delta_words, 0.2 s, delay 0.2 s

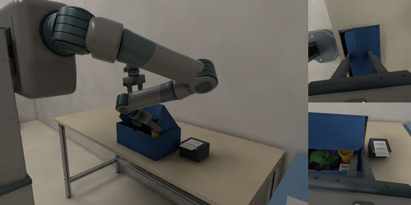R 16 365 983, 54 64 55, 67 7 -74, 14. L -101 278 1156, 7 100 7, 69 -10 72, 61. Base. Camera 528, 0 23 97, 100 0 0

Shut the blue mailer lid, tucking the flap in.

R left 22 up 6 near 44 tipaway 5 ccw 1 tipright 5 open 2 L down 1 tipaway 0 close 1 B500500500
